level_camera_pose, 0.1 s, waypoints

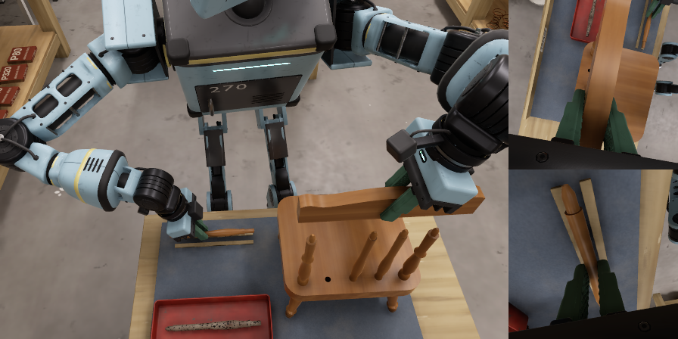R -138 868 472, 38 92 2, -6 0 100, 12. L 186 478 302, -34 94 -2, -6 0 100, 20. Base. Camera 921, -1 79 61, 100 1 0
R466717368538592502494500600012 L546619325466594498494500600020 B500500500

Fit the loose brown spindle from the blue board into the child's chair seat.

R466710368537593502495499600000 L547619325466594497494501600000 B500501500
